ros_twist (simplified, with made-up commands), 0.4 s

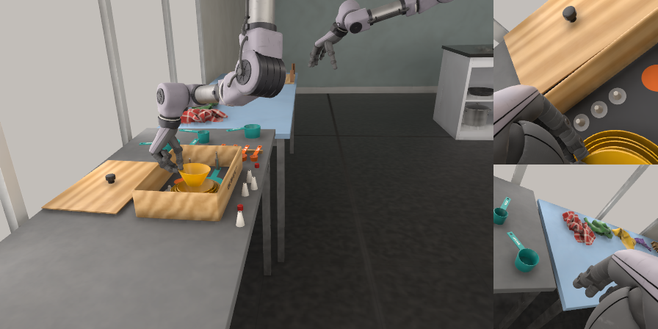R 311 -368 340, 0 0 -100, 100 0 0, 96, tips 15 -12 123, 26 105 124, 5 106 125, -16 106 122, -40 102 103. L 270 367 129, -33 -27 -90, -69 -58 43, 0, tips 15 -40 123, 21 -53 125, 5 -50 125, -12 -43 55, -28 -40 51. Base. Camera -679 898 573, 70 -60 -38, -66 -75 -4

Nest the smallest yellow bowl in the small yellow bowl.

right_twist: {linear: {x: 0.000, y: 0.000, z: 0.000}, angular: {x: 0.00, y: 0.00, z: 0.00}}
right_gripper: {position: 0.096}
right_thumb: {thumb_x: 0.000, thumb_y: 0.000, thumb_z: 0.000}
right_index: {index_x: 0.000, index_y: 0.000, index_z: 0.000}
right_middle: {middle_x: 0.000, middle_y: 0.000, middle_z: 0.000}
right_ring: {ring_x: 0.000, ring_y: 0.000, ring_z: 0.000}
right_little: {little_x: 0.000, little_y: 0.000, little_z: 0.000}
left_twist: {linear: {x: -0.010, y: 0.004, z: -0.017}, angular: {x: 0.02, y: -0.08, z: 0.00}}
left_gripper: {position: 0.000}
left_thumb: {thumb_x: 0.000, thumb_y: 0.000, thumb_z: 0.000}
left_index: {index_x: 0.000, index_y: 0.000, index_z: 0.000}
left_middle: {middle_x: 0.000, middle_y: 0.000, middle_z: 0.000}
left_ring: {ring_x: 0.000, ring_y: 0.000, ring_z: 0.000}
left_little: {little_x: 0.000, little_y: 0.000, little_z: 0.000}
cmd_vel: {linear: {x: 0.000, y: 0.000}, angular: {z: 0.000}}
